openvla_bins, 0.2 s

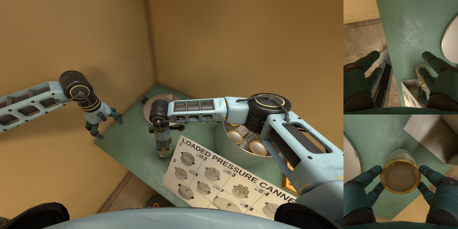R -39 126 598, 0 60 80, 5 80 -60, 66, tips 19 -41 131, 19 41 131, -19 41 131, -19 -40 131. L -267 52 529, 0 60 80, 65 -61 45, 76, tips 18 47 131, 19 -46 131, -19 -46 131, -19 46 131. Base. Head 0 53. Camera 684, 0 -60 -80

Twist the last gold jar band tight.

128 128 128 128 128 128 177 128 124 128 128 130 128 128 131 128 128 123 128 128 128 128 128 128 128 175 128 128 128 128 128 128 128 128 128 128 128 128 128 128 128 128 128
